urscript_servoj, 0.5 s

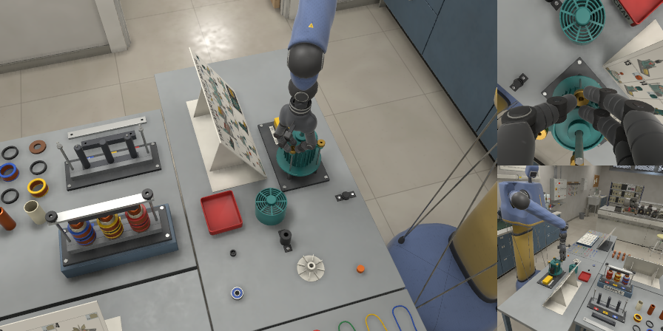R joints 104 44 -131 113 -59 -2 -160, 673 -299 197, 0 -2 -100, 71 -71 1, 4, tips 0 -16 176, 15 14 178, -15 8 177. Torso joints 899. Base. Camera 1033 484 1357, -15 -54 -83, -96 27 0
servoj([1.8221, 0.7612, -2.2828, 1.9650, -1.0226, -0.0413, -2.7936])
rq_move(248)
set_thumb([0.000, -0.016, 0.176])
set_index([0.015, 0.014, 0.178])
set_middle([-0.015, 0.008, 0.177])
set_torso([0.899])
set_base([0.000, 0.000, 0.0000])

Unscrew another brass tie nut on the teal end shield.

servoj([1.7499, 0.7992, -2.1600, 1.9568, -1.1128, -0.0646, -2.2013])
rq_move(234)
set_thumb([0.000, -0.020, 0.176])
set_index([0.015, 0.018, 0.179])
set_middle([-0.015, 0.013, 0.177])
set_torso([0.900])
set_base([0.000, 0.000, 0.0001])
